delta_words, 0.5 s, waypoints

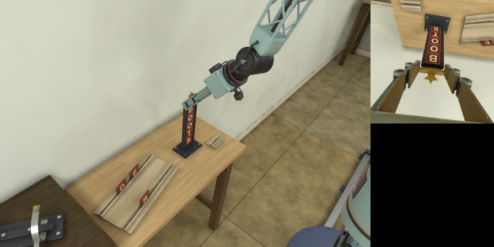R 65 658 916, -48 77 43, -67 0 -74, 71. Base. Camera 1679, 3 65 76, 100 -4 0

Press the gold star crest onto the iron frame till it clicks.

R left 1 down 12 tipaway 1 tipleft 1 close 11 B500500500
